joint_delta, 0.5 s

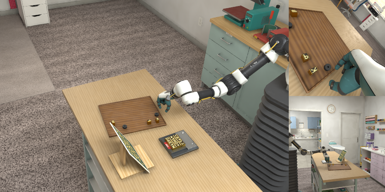R joints 32 22 64 -17 -88 75, 508 -523 76, 1 0 -100, 7 -100 0, 18, tips 15 24 124, 16 70 125, 6 44 74, -10 40 66, -21 39 60. Torso joints 433. Base. Camera 1542 356 1204, -56 -56 -61, -73 68 4

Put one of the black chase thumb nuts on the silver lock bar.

R494541483540541464502t500498500i499502500m500500501r500501500l500500500 B500500500
